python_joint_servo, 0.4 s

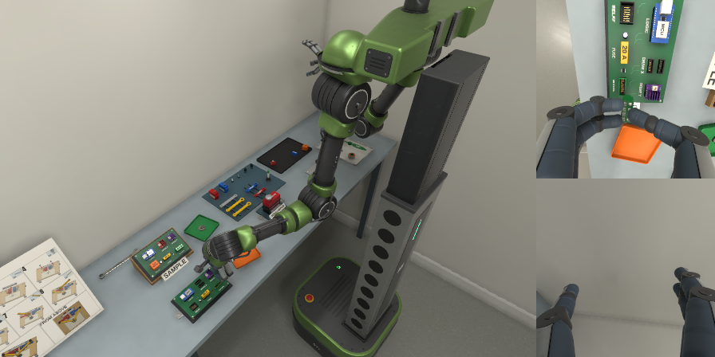R joints 10 15 135 0 -112 0, 614 -312 463, 96 -17 -21, 20 -3 98, 126, tips 0 -75 146, 12 74 147, -12 74 147. L joints 79 1 99 41 -90 105, 234 599 77, 3 -1 -100, 100 1 3, 5, tips 0 11 129, 12 -10 131, -12 -10 131. Torso joints 752. Base. Camera -357 946 1077, 53 -54 -65, -72 -70 -1
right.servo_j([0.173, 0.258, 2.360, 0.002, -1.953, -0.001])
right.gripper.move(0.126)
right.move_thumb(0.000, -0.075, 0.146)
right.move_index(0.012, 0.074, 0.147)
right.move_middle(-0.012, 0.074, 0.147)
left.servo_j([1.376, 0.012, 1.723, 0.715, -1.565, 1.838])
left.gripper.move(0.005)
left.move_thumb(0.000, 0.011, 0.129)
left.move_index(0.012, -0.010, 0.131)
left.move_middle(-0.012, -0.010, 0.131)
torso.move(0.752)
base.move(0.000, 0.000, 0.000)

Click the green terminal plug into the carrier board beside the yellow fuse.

right.servo_j([0.172, 0.258, 2.360, 0.001, -1.953, 0.000])
left.servo_j([1.396, 0.035, 1.643, 0.702, -1.497, 1.818])
left.gripper.move(0.000)
left.move_thumb(0.000, -0.013, 0.106)
left.move_index(0.012, 0.009, 0.117)
left.move_middle(-0.012, 0.009, 0.117)
